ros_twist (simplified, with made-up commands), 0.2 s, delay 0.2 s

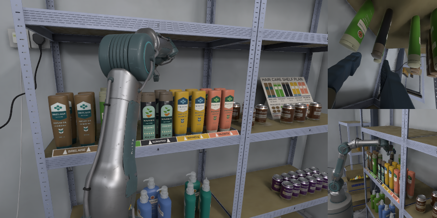R 591 -102 1268, 51 64 -57, -78 62 0, 53. Base. Camera -294 -22 1333, 93 -28 -22, -29 -96 1

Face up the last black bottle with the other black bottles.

twist: {linear: {x: -0.004, y: 0.002, z: 0.003}, angular: {x: 0.00, y: 0.00, z: 0.02}}
gripper: {position: 0.053}
cmd_vel: {linear: {x: 0.000, y: 0.000}, angular: {z: 0.00}}
